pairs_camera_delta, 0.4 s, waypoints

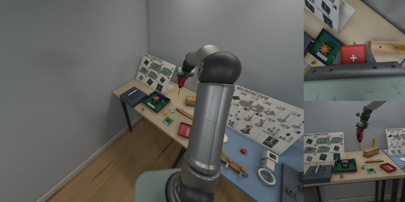R 228 -167 824, 0 32 95, 100 1 0, 42. Head -5 46. Camera 740, 0 -70 -72

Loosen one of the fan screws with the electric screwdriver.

position x=-163 y=-2 z=+0 rotation rx=+0.4 ry=-5.4 rz=-5.8 grip=-10
